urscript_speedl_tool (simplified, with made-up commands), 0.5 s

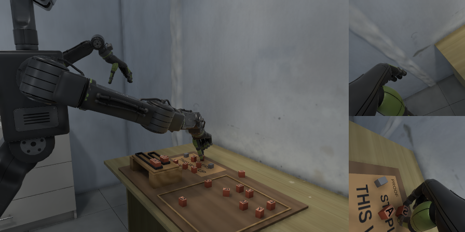R 119 427 1173, 19 98 2, 25 -7 97, 9, tips 15 29 125, 15 63 126, 7 44 74, -10 41 66, -22 39 60. L -283 108 1430, -1 100 0, -81 -1 -59, 96, tips 15 12 123, 21 -106 124, 4 -106 125, -13 -107 122, -28 -104 102. Base. Camera 462, 0 20 98, 100 1 0

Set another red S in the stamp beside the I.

right: speedl(in_tool([-0.003, 0.002, -0.015, 0.00, 0.00, 0.00]), a=5)
right: rq_move(255)
right: set_thumb([0.001, 0.020, -0.005])
right: set_index([0.003, -0.016, -0.006])
right: set_middle([0.000, 0.000, -0.011])
right: set_ring([0.000, 0.000, -0.009])
right: set_little([0.001, 0.000, -0.009])
left: speedl(in_tool([0.000, 0.000, 0.000, 0.00, 0.00, 0.00]), a=5)
left: rq_move(0)
left: set_thumb([0.000, 0.000, 0.000])
left: set_index([0.000, 0.000, 0.000])
left: set_middle([0.000, 0.000, 0.000])
left: set_ring([0.000, 0.000, 0.000])
left: set_little([0.000, 0.000, 0.000])
set_base([0.000, 0.000, 0.000])
